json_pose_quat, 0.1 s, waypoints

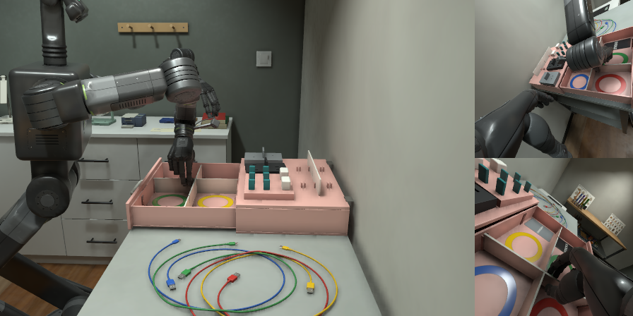R 377 -59 855, 2 -10 -100, -27 -96 9, 17, tips 14 31 125, 23 63 126, 6 63 126, -10 41 63, -21 38 57. L 457 215 1015, 0 0 -100, -57 82 0, 96, tips 15 12 123, 21 -106 124, 4 -106 125, -13 -107 122, -28 -104 102. Base. Camera 263 -1283 1324, 21 93 -31, 98 -22 0
{"right": {"position": [0.377, -0.059, 0.855], "rotation": [0.046, 0.990, -0.135, 0.015], "gripper": 0.017, "thumb": [0.014, 0.031, 0.125], "index": [0.023, 0.063, 0.126], "middle": [0.006, 0.063, 0.126], "ring": [-0.010, 0.041, 0.063], "little": [-0.021, 0.038, 0.057]}, "left": {"position": [0.457, 0.215, 1.015], "rotation": [0.001, -0.299, 0.954, -0.001], "gripper": 0.096, "thumb": [0.015, 0.012, 0.123], "index": [0.021, -0.106, 0.124], "middle": [0.004, -0.106, 0.125], "ring": [-0.013, -0.107, 0.122], "little": [-0.028, -0.104, 0.102]}, "base": [0.000, 0.000, 0.000]}

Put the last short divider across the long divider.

{"right": {"position": [0.384, -0.063, 0.883], "rotation": [0.046, 0.990, -0.135, 0.021], "gripper": 0.015, "thumb": [0.015, 0.032, 0.125], "index": [0.023, 0.062, 0.126], "middle": [0.006, 0.062, 0.126], "ring": [-0.010, 0.041, 0.065], "little": [-0.020, 0.038, 0.058]}, "base": [-0.001, 0.000, 0.000]}
